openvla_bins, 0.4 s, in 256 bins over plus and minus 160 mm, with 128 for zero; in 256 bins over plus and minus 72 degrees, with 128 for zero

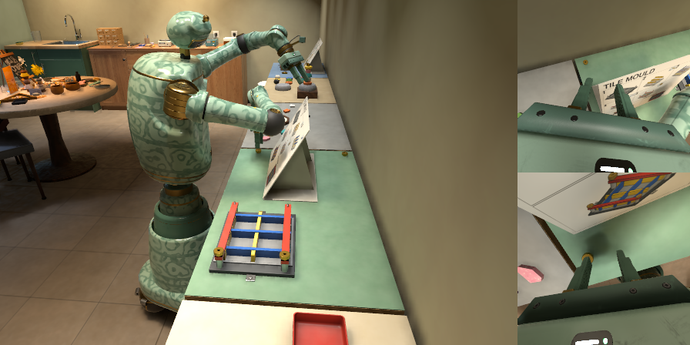R 2 -129 1563, 2 90 44, -25 43 -87, 46. L 184 -384 1468, 53 85 1, -59 37 -72, 40. Base. Camera 652, -2 -89 -45

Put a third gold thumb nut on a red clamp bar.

126 116 156 128 117 123 107 128 128 128 128 128 128 93 128 128 128
